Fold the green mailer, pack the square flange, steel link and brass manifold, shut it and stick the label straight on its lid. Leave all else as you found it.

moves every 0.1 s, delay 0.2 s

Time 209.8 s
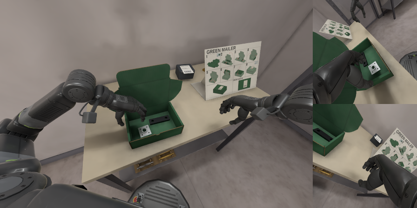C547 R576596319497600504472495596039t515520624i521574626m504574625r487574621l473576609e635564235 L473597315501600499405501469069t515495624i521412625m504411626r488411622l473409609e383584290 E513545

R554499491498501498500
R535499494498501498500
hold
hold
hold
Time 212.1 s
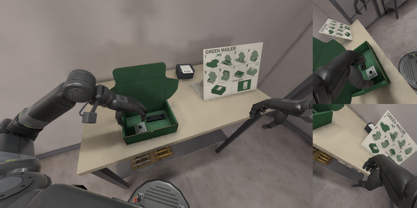C547 R603596315500600500474500597039t515520624i521573626m504574625r487574621l473576609e635559219 L474597315501600499405501469069t515495624i521412625m504411626r488411622l473409609e382584292 E513545

B498465521
B497462523
B497458525
B497456527
B497453528
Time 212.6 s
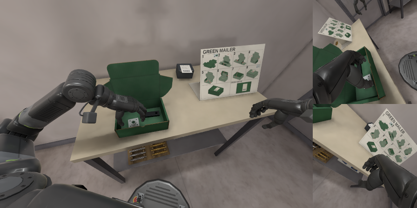C547 R603596315500600500474500597039t515520624i521573626m504574625r487574621l473576609e634559219 L474597315501600499405501469069t515495624i521412625m504411626r488411622l473409609e382584292 E513545

B497452530
B497448532
B497447533
B496444534
B496442535
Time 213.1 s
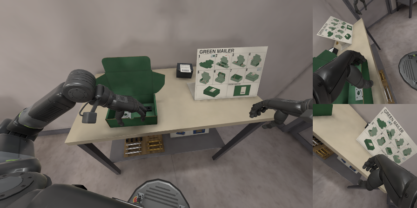C547 R603596315500600500474500597039t515520624i521573626m504574625r487574621l473576609e634559219 L474597315501600499405501469069t515495624i521412625m504411626r488411622l473409609e381584293 E513545

B496440536
B497439537
B497438538
B497436539
B496434540
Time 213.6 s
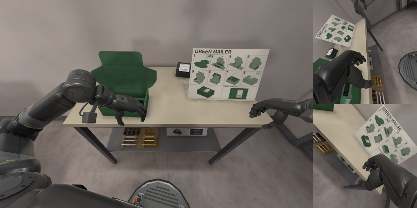C546 R603596315500600500474500597039t515520624i521573626m504574625r487574621l473576609e633559219 L473597315501600499405501469069t515495624i521412625m504411626r488411622l473409609e380584294 E513545

B496433541
B496432542
B497431542
R500500501 B497431542
B496430543
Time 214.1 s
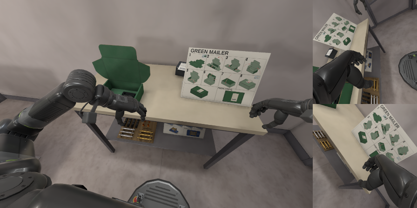C546 R603596315500600500474500597039t515520624i521573626m504574625r487574621l473576609e633559219 L474597315501600499405501469069t515495624i521412625m504411626r488411622l473409609e380584294 E513545

B496428544
B496430543
B496430542
B496429543
B497429543
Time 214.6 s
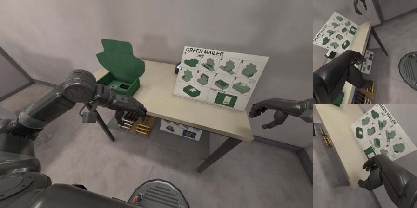C546 R603596315500600500474500597039t515520624i521573626m504574625r487574621l473576609e632560219 L473597315501600499405501469069t515495624i521412625m504411626r488411622l473409609e380584294 E513545

B497431542
B496431542
B496432542
B497432541
B497433541
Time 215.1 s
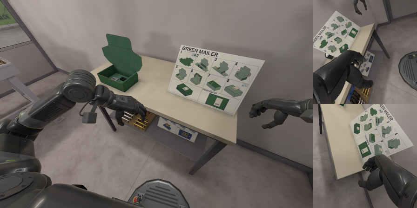C547 R603596315500600500474500597039t515520624i521573626m504574625r487574621l473576609e632559219 L473597315501600499405501469069t515495624i521412625m504411626r488411622l473409609e380584294 E513545

B496435540
B496436539
B496436539
B497439537
B497441536
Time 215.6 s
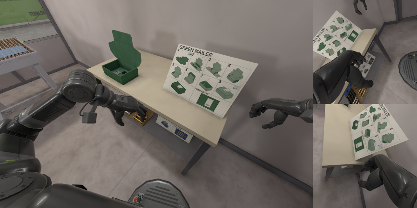C547 R603596315500600500474500597039t515520624i521573626m504574625r487574621l473576609e633560219 L473597315501600499405501469069t515495624i521412625m504411626r488411622l473409609e380584294 E513545

B497442535
B497445534
B497447532
B496449531
B496452529
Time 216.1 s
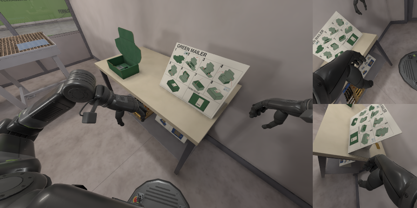C547 R603596315500600500474500597039t515520624i521573626m504574625r487574621l473576609e633560219 L473597315501600499405501469069t515495624i521412625m504411626r488411622l473409609e380584293 E513545

B497454528
B497456527
B497459525
B498462523
B498465522
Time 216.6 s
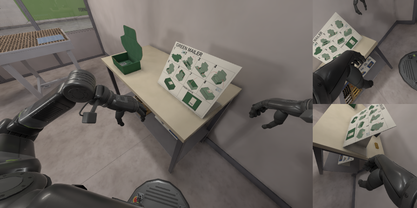C547 R603596315500600500474500597039t515520624i521573626m504574625r487574621l473576609e634559219 L473597315501600499405501469069t515495624i521412625m504411626r488411622l473409609e381584293 E513545

L498500501 B498468520
B498471518
B498474515
B498478513
B498481512
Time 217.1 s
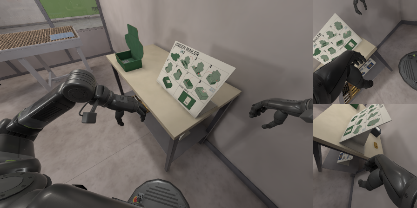C547 R603596315500600500474500597039t515520624i521573626m504574625r487574621l473576609e635560219 L473597315501600499405501469069t515495624i521412625m504411626r488411622l473409609e381584292 E513545

B499484510
B499487508
B499491506
B499494504
hold
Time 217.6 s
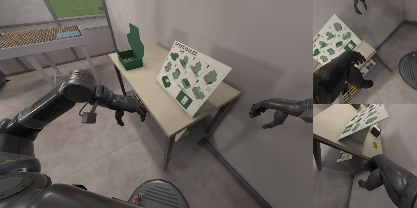C547 R603596315500600500474500597039t515520624i521573626m504574625r487574621l473576609e635559220 L473597315501600499405500469069t515495624i521412625m504411626r488411622l473409609e382584291 E513545

hold
hold
hold
hold
hold
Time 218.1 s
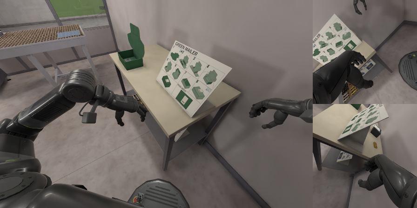C547 R603596315500600500474500597039t515520624i521573626m504574625r487574621l473576609e636559220 L473597315501600499405501469069t515495624i521412625m504411626r488411622l473409609e383584290 E513545

B501498502
B503490512
B507479528
B512467544
B516457555
B519450564
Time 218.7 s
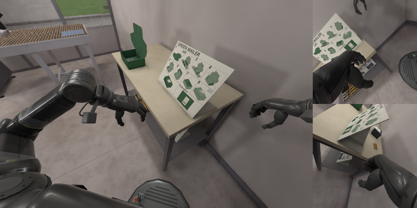C547 R604595315501600500474500597039t515520624i521573626m504574625r487574621l473576609e639559220 L474598315502600499405501469069t515495624i521412625m504411626r488411622l473409609e385584291 E513545

B521448569
B520449568
B519452563
B516459554
B512468542
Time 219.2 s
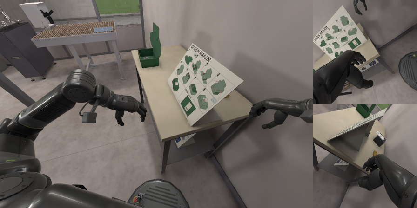C546 R603596315500600500474500597039t515520624i521573626m504574625r487574621l473576609e635560220 L473597315501600499405500469069t515495624i521412625m504411626r488411622l473409609e382584291 E513545

B507479527
B503491511
hold
hold
R503502513t500495500i500506500m500506500r500506500l500506500 B500500501
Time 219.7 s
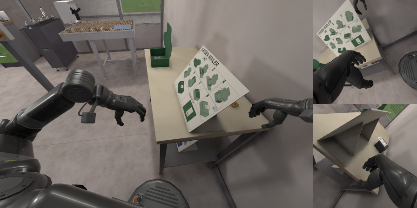C547 R602597315500600500474500597039t515520624i521573626m504574625r487574621l473576609e634560220 L472597315501600499405500469069t515495624i521412625m504411626r488411622l473409609e380583289 E513545

R510506527t500489500i500511500m500511500r500511500l500510500
R511508535t500484500i500516500m500515500r500515500l500515498
R509507536500501500500t500483500i500517500m500517500r500516500l499515497
R507506535t500484500i500517500m500517500r500516500l499514495
R506506533t500486499i500513499m500514500r500514500l499511495
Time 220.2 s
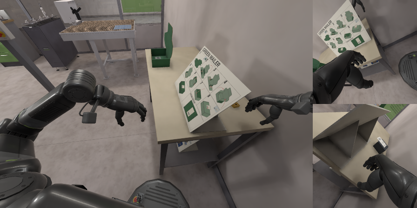C547 R605598324500600500474500597060t515509625i521585626m504585625r487585622l473587609e636563228 L473597315501600499405501469069t515495624i521412625m504411626r488411622l473409609e382584291 E513545

R507506533r500509500l500506497
R507506534t500496499
R508507534501501500500
R508508533
R507508533e489501527
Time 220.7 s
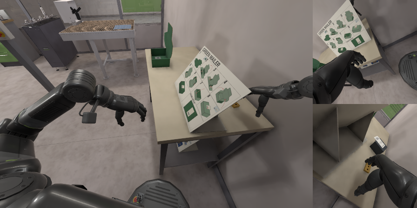C547 R609602342500600499475500597096t515490624i521604625m504604625r487605622l472603603e632567244 L473597315501600499405501469069t515495624i521412625m504411626r488411622l473409609e383584290 E513545

R507508532e487502529
R507510532e485503529
R507513531501501499500
R506517527
R505521521
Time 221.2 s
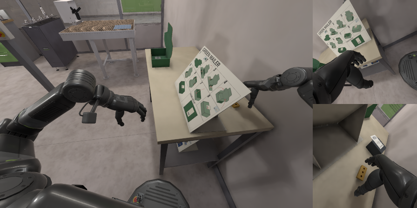C547 R613607359499600500475500597096t515489623i521604625m504604625r487605622l472603603e625570260 L473597315501600499405501469069t515495624i521412625m504411626r488411622l473409609e383584290 E513545

R503515511
hold
R500498499
R500498499501500500500
hold
